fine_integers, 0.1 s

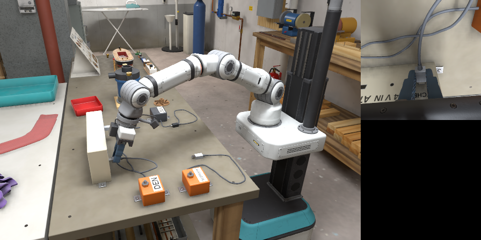R 811 271 890, 34 0 -94, 2 100 1, 17. Base. Camera 859 1077 1414, -28 -85 -45, -95 32 0
81060,27057,88979,312,27926,38,1693,0,0,0

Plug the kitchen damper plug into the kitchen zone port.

81788,27002,89043,311,27853,23,0,4,1,-1
